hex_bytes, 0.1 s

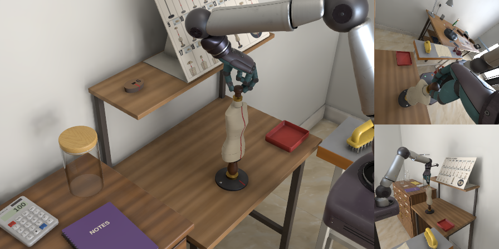R 144 712 1133, 1 100 1, 100 -1 8, 19, tips 16 28 124, 24 61 125, 6 63 125, -10 43 56, -22 42 51. Base. Camera 1070, 0 60 80, 100 0 0

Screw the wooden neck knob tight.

7FF8058058057FA657C9A8017C2807805823807800828807800800800800800800800800800
